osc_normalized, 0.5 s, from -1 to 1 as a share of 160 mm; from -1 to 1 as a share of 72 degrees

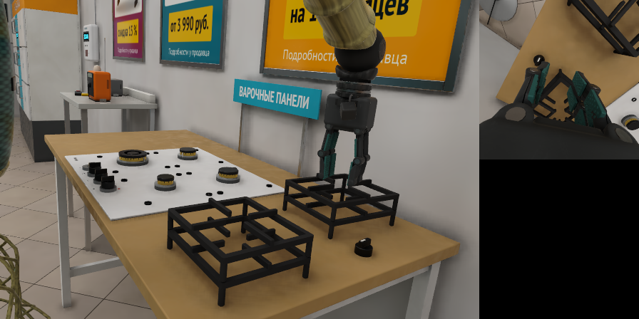R 778 -418 157, -1 0 -100, -47 88 1, 45. Base. Camera 283 -965 344, 43 87 -24, 90 -43 7

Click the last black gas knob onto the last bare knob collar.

[0.217, -0.302, -0.467, 0.000, 0.000, 0.000, 0.20, 0.000, 0.000, 0.000]
